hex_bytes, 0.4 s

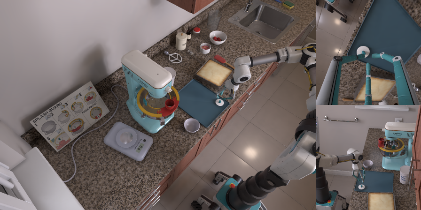R 430 1207 886, -17 97 16, -70 -23 67, 27, tips 0 -20 200, 17 10 199, -17 10 199. Base. Camera 1296, 0 83 56, 100 0 0

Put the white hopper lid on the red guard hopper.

7DA7E3848800800800D87800800800800800800800800800800800800
